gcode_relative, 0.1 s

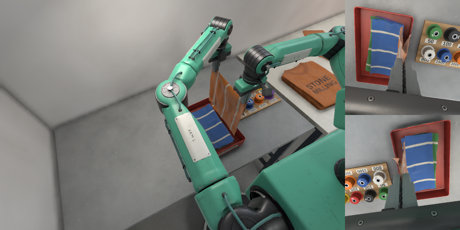R 449 -81 332, 1 -1 -100, -1 100 -1, 2. L 672 -82 336, 0 0 -100, 0 -100 0, 2. Base. Camera 87 360 957, 56 -18 -80, -42 -90 -9

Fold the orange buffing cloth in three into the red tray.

T1 G91 G1 X-0.2 Y0.8 Z-6.9 A0.0 B0.0 C0.0 S1.4
T2 G91 G1 X-0.2 Y0.8 Z-7.4 A0.0 B0.0 C0.0 S1.5
